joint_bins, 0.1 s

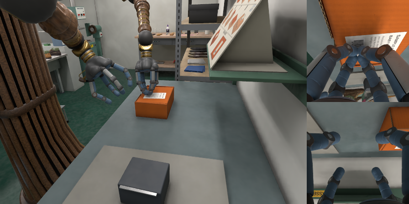R joints 38 82 -130 143 19 -96 79, 494 -135 179, 61 -8 -79, 64 63 44, 100, tips 0 -59 179, 59 0 179, 0 60 179, -59 0 179. L joints 37 88 -125 110 77 -35 -64, 591 48 105, 6 -38 -92, 78 59 -19, 6, tips 0 12 179, 12 0 179, 0 -13 179, -12 0 179. Torso joints 471. Base. Camera 757 -877 500, -13 89 -44, 99 13 -4

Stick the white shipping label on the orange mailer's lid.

128 128 128 128 128 128 128 130 128 128 128 128 128 128 128 128 128 128 128 128 128 128 128 128 128 128 128 5 128 128 128 128 128 128 128 128 128 128 128 128 128 128 128 128
